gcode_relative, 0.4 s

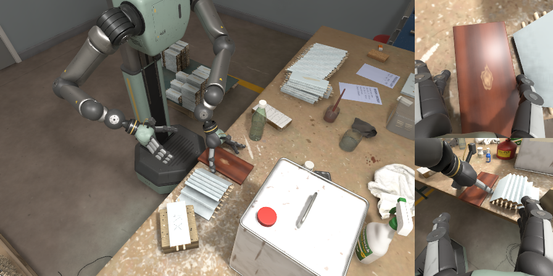R 417 -365 129, 75 43 -51, 50 -87 0, 126, tips 0 -76 145, 23 75 146, 0 74 147, -23 75 146. L 595 -235 19, 57 -10 -82, -20 -98 -2, 126, tips 0 73 145, 23 -101 131, 0 -71 147, -23 -103 129. Camera 910 -822 938, -37 53 -76, 81 58 1

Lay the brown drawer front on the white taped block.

T2 G91 G1 X1.0 Y1.5 Z-2.8 A-0.2 B0.5 C0.0 S111.3
T2 M100 (thumb) 0.0 0.0 0.1
T2 M100 (middle) 0.0 14.0 -0.3
